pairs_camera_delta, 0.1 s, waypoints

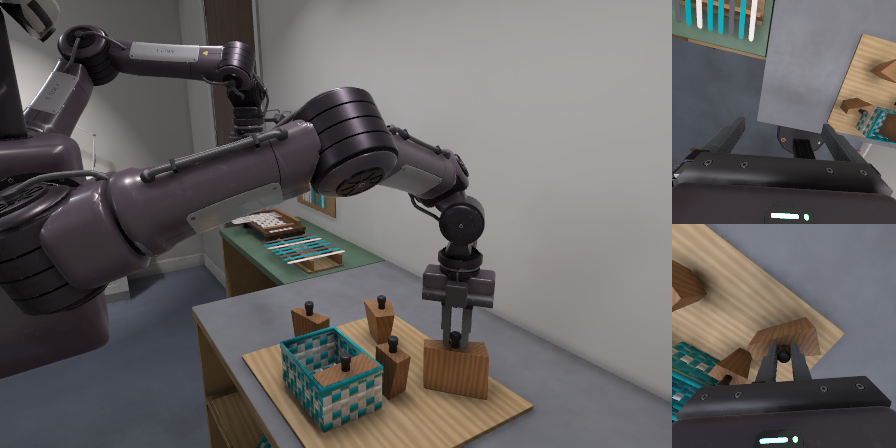R 203 193 781, 2 96 28, 94 7 -33, 18. L -192 -90 1067, 2 96 28, 61 21 -77, 110. Base. Camera 508, -2 -96 -28

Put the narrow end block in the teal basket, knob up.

R: position x=+0 y=+2 z=+0 rotation rx=+0.0 ry=+0.2 rz=+0.1 grip=-18 | L: position x=+0 y=+0 z=-1 rotation rx=+0.0 ry=+0.0 rz=-0.1 | base forward=+1 left=+0 turn_left=+0.0
